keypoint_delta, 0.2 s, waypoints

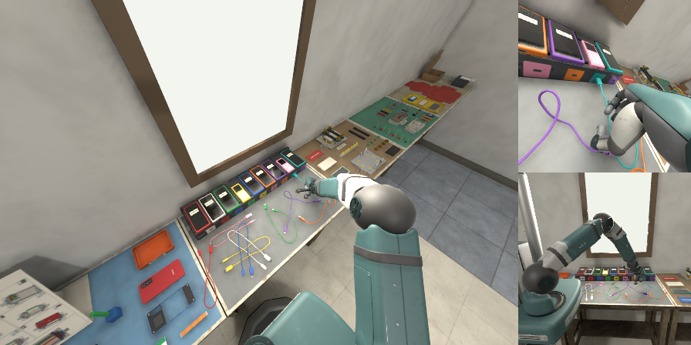R 244 767 508, -7 100 1, 19 0 98, 13, tips 17 27 106, 17 67 108, 6 44 74. Base. Head 52 50. Camera 825, 0 77 64, 100 0 0

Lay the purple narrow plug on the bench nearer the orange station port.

R478499485525501495516500497t500500500i500500500m500500500 B500500500 E499500
